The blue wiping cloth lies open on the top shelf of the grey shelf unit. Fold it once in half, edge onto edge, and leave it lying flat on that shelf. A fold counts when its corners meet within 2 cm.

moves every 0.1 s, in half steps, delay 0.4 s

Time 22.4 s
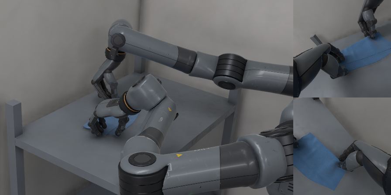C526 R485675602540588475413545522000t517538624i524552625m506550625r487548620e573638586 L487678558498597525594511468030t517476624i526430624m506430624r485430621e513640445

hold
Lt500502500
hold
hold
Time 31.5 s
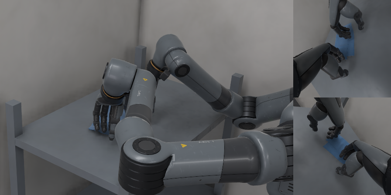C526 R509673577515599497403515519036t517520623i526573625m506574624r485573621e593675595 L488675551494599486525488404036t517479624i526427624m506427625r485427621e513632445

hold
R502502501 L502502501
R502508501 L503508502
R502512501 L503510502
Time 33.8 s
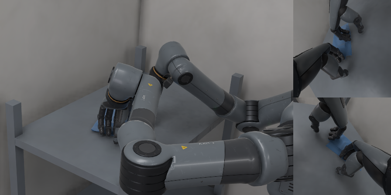C526 R510676576515599497403515519036t517520623i526572625m506574624r485573621e596678595 L492678551494599486525488404036t517480624i526427624m506427625r485427621e513633444

Ri500503500 L497504498
L495504497i500499501
L495504494
R497500501i500503501 L495498494
R497490501 L495488497
R495482497499498502500 L491474492501500498500
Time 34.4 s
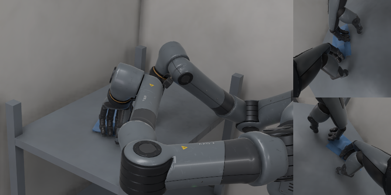C526 R510676576515599497403515519036t517520623i526573624m506574624r485573621e596678595 L492678551494599486525488404036t517480624i526427624m506427625r485427621e513633444

R491476492501496506500i500499500 L487462477502498497500i500501499
R481476482502496508500i500498499 L479456459503496495500
R469482471500496510500 L471456444505496493500
R457490461499494512500 L460460434505498493500
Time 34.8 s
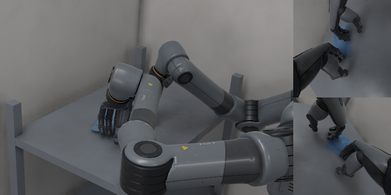C526 R509675576515599497403515519038t517520623i526576625m506574624r485573621e595677595 L491676550494599486525488404036t517480624i526426625m506427625r485427621e514631443

R448496455499494512500i500499500 L457466432505498493500
R443500456501494513500 L460474438503496495500
R445506457501494513500 L467480449
R451510462500496510500 L476488461501498498500
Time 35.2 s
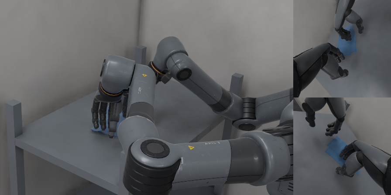C526 R505671573510599498402510516037t517520623i526574625m506574624r485573621e592675594 L487668542498599489527490404036t517479624i526427624m506427625r485427621e516628437

R462516467500498507500 L485492475
R473518476498498506500 L493498485
R483516486
R492510494
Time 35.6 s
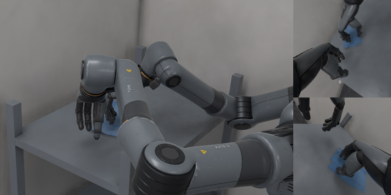C526 R493671563502600498401502512036t517520623i526573625m506574624r485573621e587672589 L479663529501600492528492404036t517479624i526427624m506427625r485427621e521624428

hold
R500500500
L500498500
hold
